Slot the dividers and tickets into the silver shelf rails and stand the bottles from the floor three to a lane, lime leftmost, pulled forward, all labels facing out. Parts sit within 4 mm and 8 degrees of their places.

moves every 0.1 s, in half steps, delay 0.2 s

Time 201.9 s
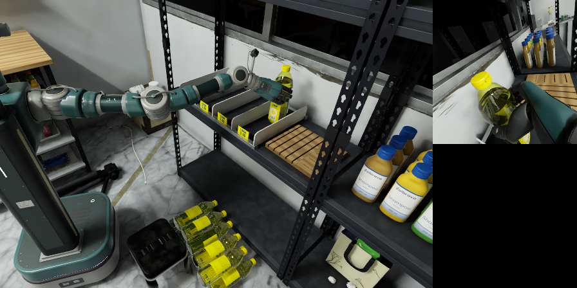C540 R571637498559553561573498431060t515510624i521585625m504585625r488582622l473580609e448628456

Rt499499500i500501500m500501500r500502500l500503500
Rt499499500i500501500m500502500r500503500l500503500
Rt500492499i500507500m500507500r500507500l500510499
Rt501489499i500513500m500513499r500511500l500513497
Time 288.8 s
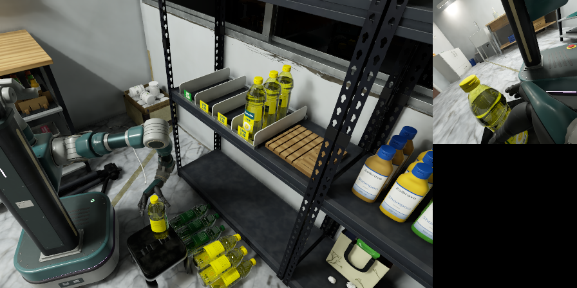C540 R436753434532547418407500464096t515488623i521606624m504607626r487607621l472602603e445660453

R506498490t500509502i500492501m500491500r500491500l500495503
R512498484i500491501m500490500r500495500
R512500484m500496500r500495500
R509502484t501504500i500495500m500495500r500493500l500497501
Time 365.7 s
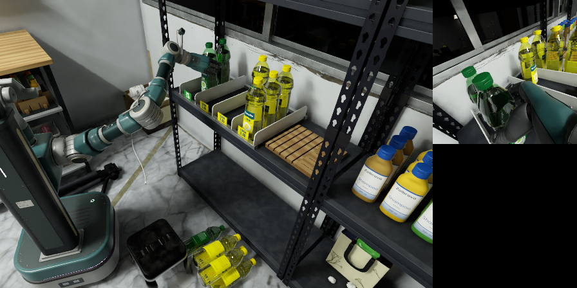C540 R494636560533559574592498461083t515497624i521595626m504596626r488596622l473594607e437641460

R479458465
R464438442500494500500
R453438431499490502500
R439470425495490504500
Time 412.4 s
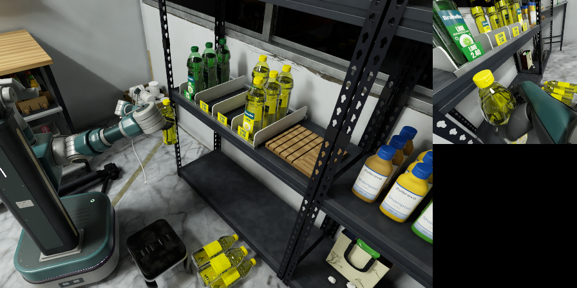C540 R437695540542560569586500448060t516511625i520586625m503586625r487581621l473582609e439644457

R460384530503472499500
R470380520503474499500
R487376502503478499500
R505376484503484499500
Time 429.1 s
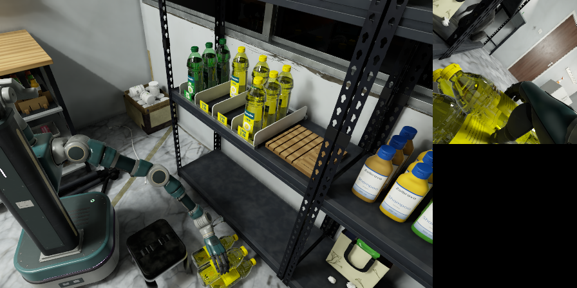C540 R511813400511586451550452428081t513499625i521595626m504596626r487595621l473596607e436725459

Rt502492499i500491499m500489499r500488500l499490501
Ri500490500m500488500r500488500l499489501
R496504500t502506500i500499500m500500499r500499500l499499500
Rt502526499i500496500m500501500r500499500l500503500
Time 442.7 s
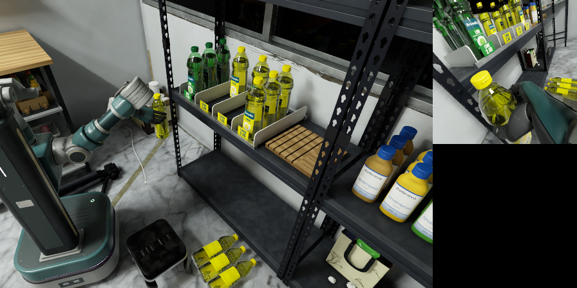C540 R426695550545553572585499447061t514510625i520585625m503586625r487583622l473581609e426630478

R434398529502472501500
R439394525502474501500
R442390520501474498500
R452386511501474498500e503498467
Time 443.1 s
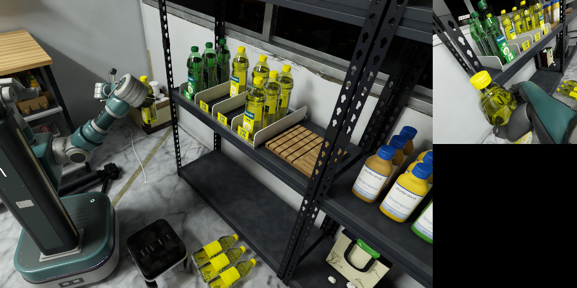C540 R409672558527553580595500468061t514510625i520585625m503586625r487583622l473581609e422623470

R464382502502476501500t505536492
R487382486502482501500
R509382468503488499500
R537398448
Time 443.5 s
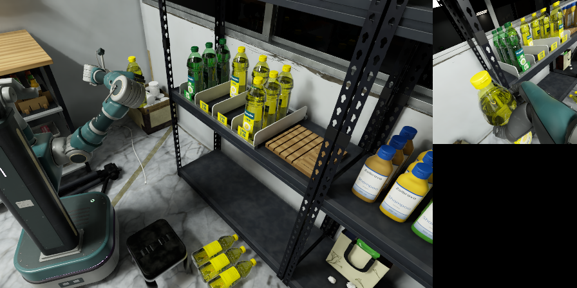C540 R401648559514553584599500484061t515510625i520585625m503586625r487582622l473581609e422622461

R559418435
R575440431500506500500
R584454428500512500500
R587464426501514498500
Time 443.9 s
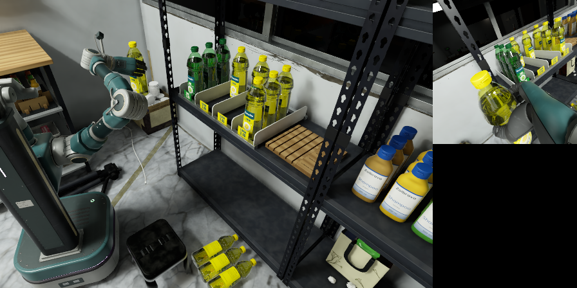C540 R411632548512552584599500486061t515510625i520585625m503586625r487582622l473581609e426626450

R590470425501514498500
R592472426501516498500
R594472430501516498500
R595474433500516500500
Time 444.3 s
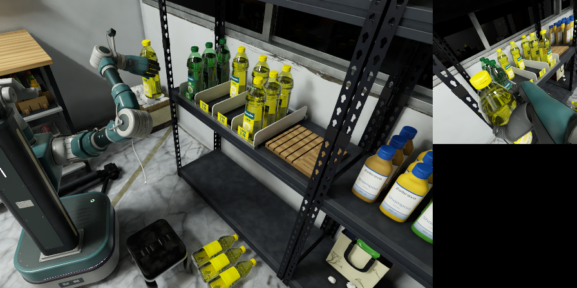C540 R431626533521553583597500476061t515510625i520585625m503586625r487582622l473581609e431636436

R599474437500514500500
R601474443501514498500
R604476452501514498500
R608476466501514498500e518532506
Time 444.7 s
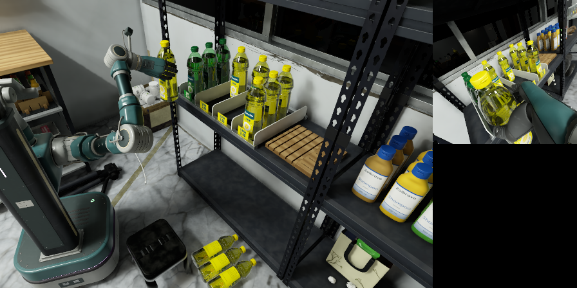C540 R456620516530553579593500464061t514510625i520585625m503586625r487582622l473581609e433646424

R611478481501512498500e524530526
R610484511501510498500e520512537
R605486538501508498500e516496549
R595494563
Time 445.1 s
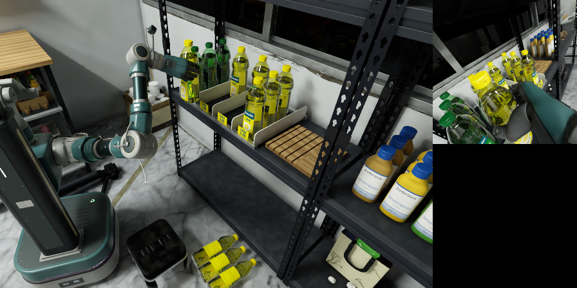C540 R481617511537552577590500457061t514510625i520585625m503586625r487583622l473581609e436651427

R588502575
R578516576
R567530567
R550542553
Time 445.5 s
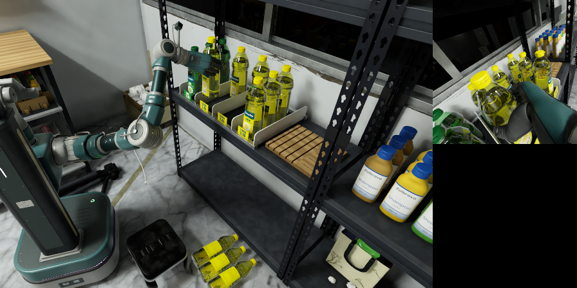C540 R500618523538553576589500455061t514510625i520585625m503586625r487582622l473581609e439649437

R534546536
R519538523e513532517
R510524515
R504512509
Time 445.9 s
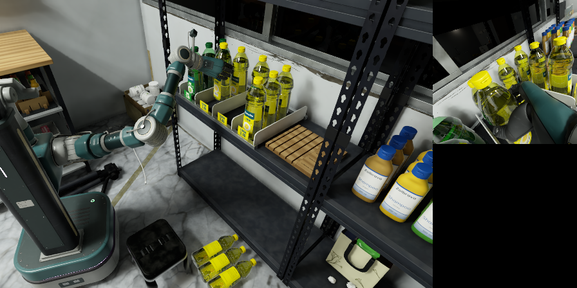C540 R511628533538553576589500455061t514510625i520585625m503586625r487582622l473581609e442652446

R501502503
R498498499
hold
hold
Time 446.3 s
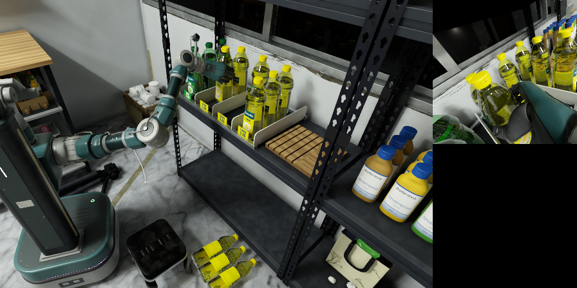C540 R513632535539552576589500455061t514510625i520585625m503586625r487582622l473581609e443655447

hold
hold
hold
hold
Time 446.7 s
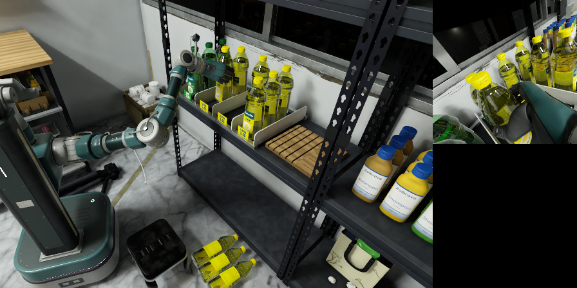C540 R513632535539552576589500455061t514510625i520585625m503586625r487582622l473581609e443655447

R498492496
hold
hold
hold
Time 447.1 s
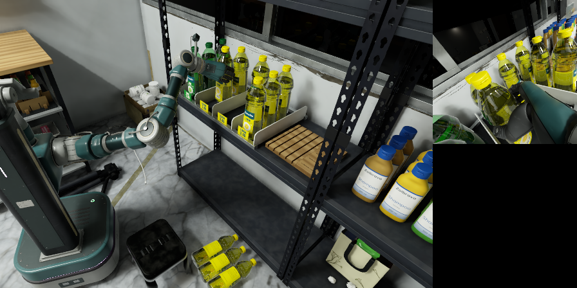C540 R513632535539552576589500455061t514510625i520585625m503586625r487582622l473581609e443655447

R501500498501498498500
R506504501501496498500
R510508503501494498500
R508508502
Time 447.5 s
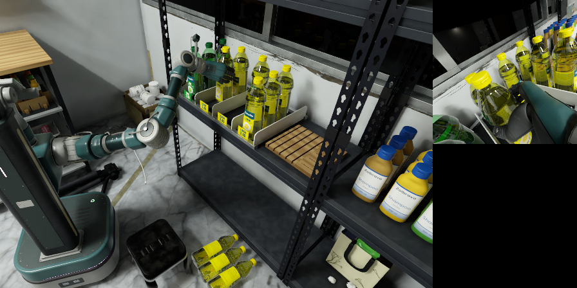C540 R513633535538552577590499456061t514510625i520585625m503586625r487582622l473581609e443656447

R503508499
R498506499
R497504498
R497504498t503527496i500485499m501491499r500496500
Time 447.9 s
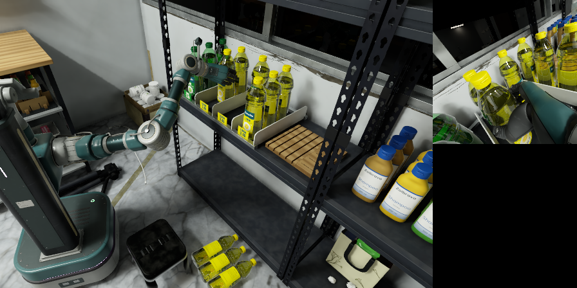C540 R515636536537552578591499458061t514510625i520585625m503586625r487582622l473581609e444658447

R497502498t501509500i500495500m501497500r500499500
Rt500499500i500501500m500501500r500501500
Rt500499500i500501500m500501500r500501500l500502500
Rt501500500i500502500m500502500r500502500l500503500
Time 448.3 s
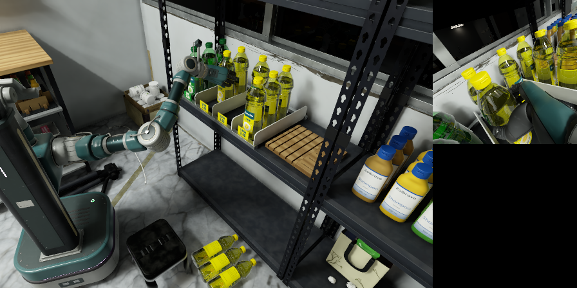C540 R515637536537551578591499458063t514508625i520586626m504587626r487583622l473581609e444659446

Rt501499500i500502500m500502500r500503500l500503500
Rt500495499i500505500m500505499r500506500l500507500
Rt500488499i500511500m500510500r501510500l500510498
Rt500491500i501509500m500508500r501509500l500508498
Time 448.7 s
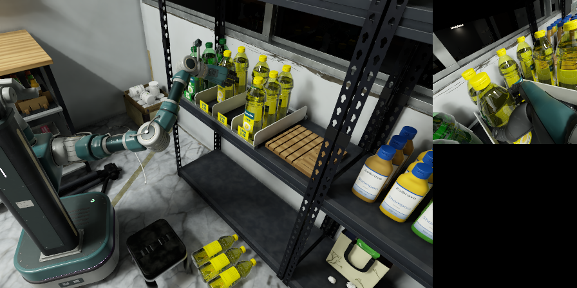C540 R515637536537551578591499458069t515506625i520589625m503590626r487586622l473585609e444658446

Rt501496500i501503500m500503500
Ri500497500m501498500
Ri500497500l500501500
Rt500501500
Rl500502499
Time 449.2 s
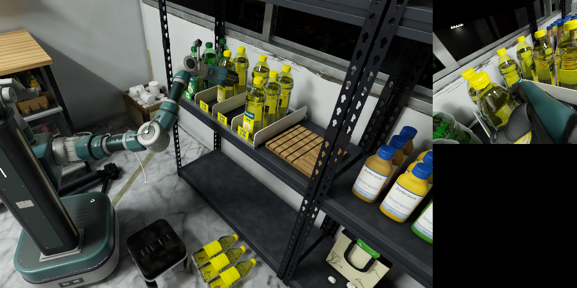C540 R515637536537551578591499458085t515497624i521597626m504597626r488596622l473595607e444659446

hold
hold
Rl499502499
R499498502
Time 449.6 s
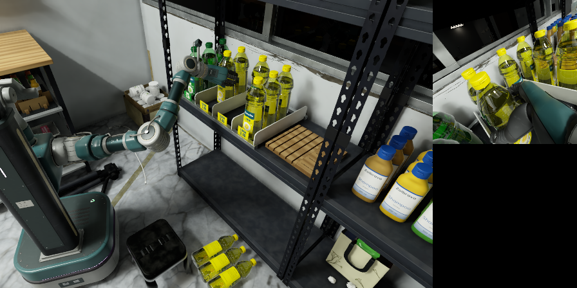C540 R515637536537551578591499458083t515498624i521596626m504596626r488596622l473595607e444659446

hold
hold
R498500499
hold
hold
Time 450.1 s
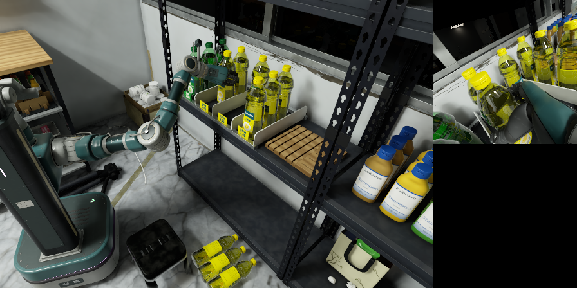C540 R515637536537551578591499458083t515498624i521596626m504596626r488596622l473594607e444659446

R490482482t500496500i500504500m500504500r500505500l499507497
R479462460
R462444438500498500500i500503500
R448442430497496501500t500499500
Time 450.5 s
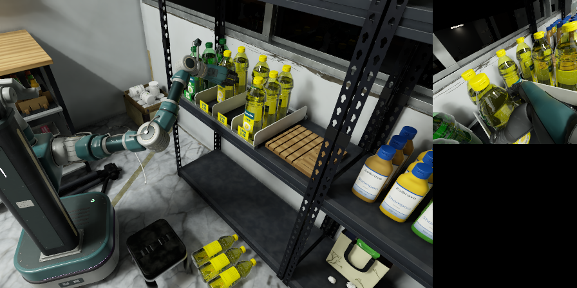C540 R513633532537551578591499458089t515495624i521599626m504599626r487600622l472599605e443657443

R429472435487494502500e486492448
R415516451475492504500e489504452
R413554470466490506500e489504456
R415576483461490507500e488500465
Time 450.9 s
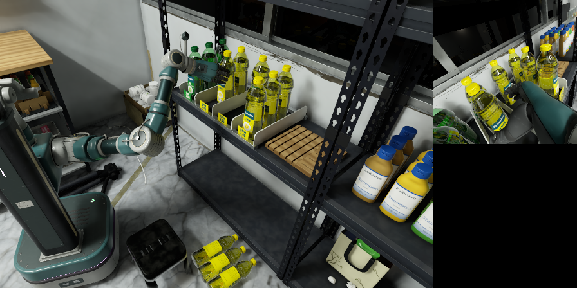C540 R498628518533559574592497461091t515494624i521600626m504600626r487601622l472600604e440655432

R419588492457490507500e490494478
R423592497456488509500e494496487
R425594498456488509500e496494495
R428596497456488509500e497492501
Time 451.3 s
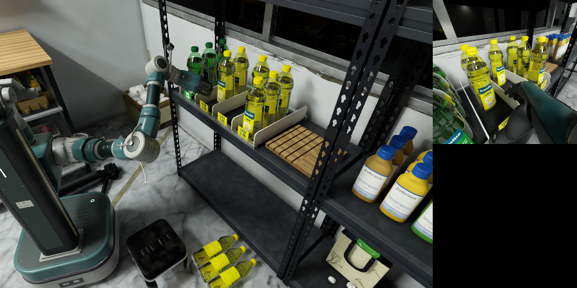C540 R481647515525580555595491470091t515494624i521600626m504600626r487601622l472600604e437654426

R434600494454490508500e499490506
R442604489453490509500e499490509
R452606483451488508500e501492510
R463608476452488507500e501494510
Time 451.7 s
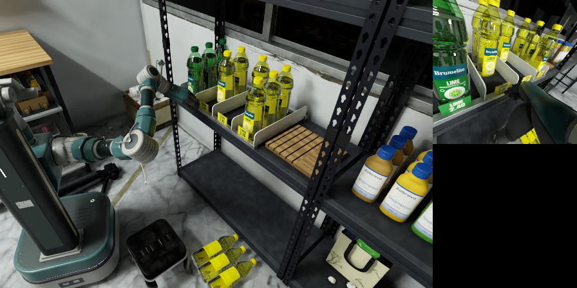C540 R466670513516595527598489481091t515494624i521600626m504600626r487601622l472600604e436652426

R473612470453490505500e500492512
R483612465451490504500e501490514
R494610459451490504500e503494518
R502610457454490503500e506494522
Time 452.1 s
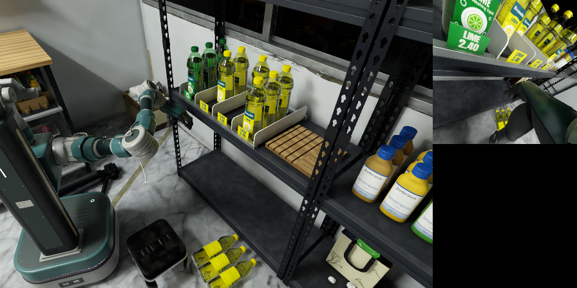C540 R460694505510599492599489493091t515494624i521600626m504600626r487601622l472600604e436650428

R511610453457490503500e505494526
R518608450457490503500e509496533
R523602449458492501500e511500541
R526596448462492498500e512502547
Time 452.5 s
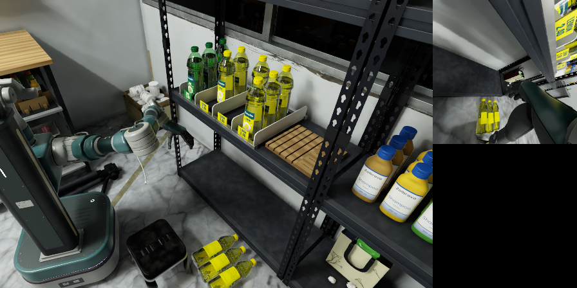C540 R462718494509591460600492503091t515494624i521600626m504600626r487601622l472600604e438649433

R524578456470492499500e511506541
R519556467478494499500e510508531
R511528481488498500500
hold
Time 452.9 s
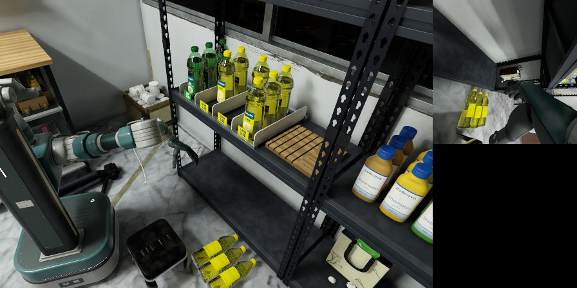C540 R467734484511580441599493510091t515494624i521600626m504600626r487601622l472600604e440650440

R498498499
hold
hold
R499510502e502512504
R499526502e502530504
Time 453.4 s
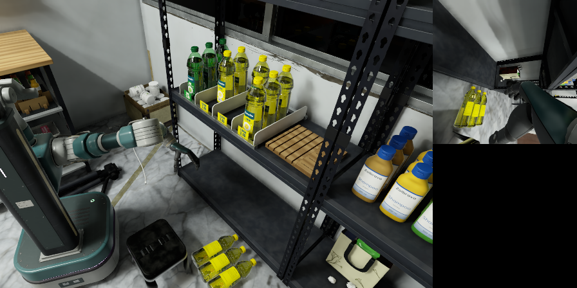C540 R468736483511578439599494510091t515494624i521600626m504600626r487601622l472600604e440650442

R500540500e502542504
R498542499e501542505
R497534501e501538503
R497520501e498530499
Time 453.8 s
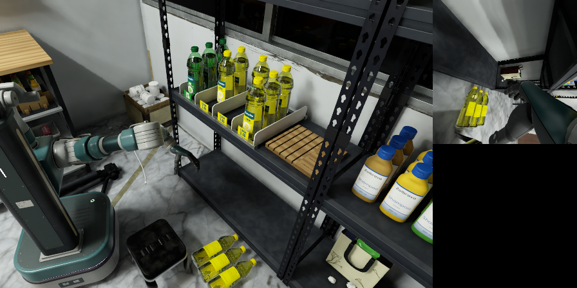C540 R468743483511578439599494510091t515494624i521600626m504600626r487601622l472600604e441657443

R500506500
hold
hold
hold
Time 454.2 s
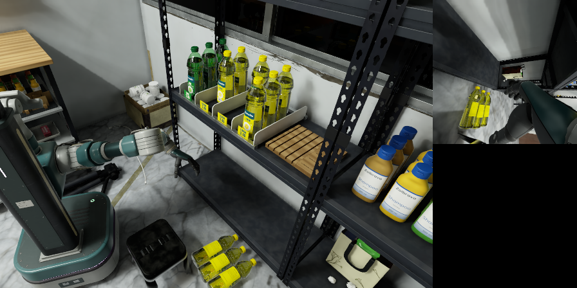C540 R468747483511578439599494510091t515494624i521600626m504600626r487601622l472600604e440661442

hold
R509524496498510492500
R519552491496522484500
R530580485496534475500
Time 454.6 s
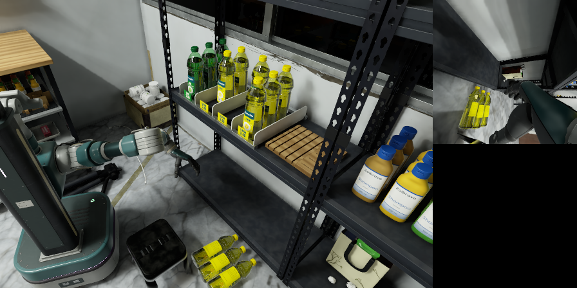C540 R468749482511578438599492508091t515494624i521600626m504600626r487601622l472600604e441662444

R539596477496542467500e525576584
R545606466495544465500
R545606459498544464500
R543600446501540466500
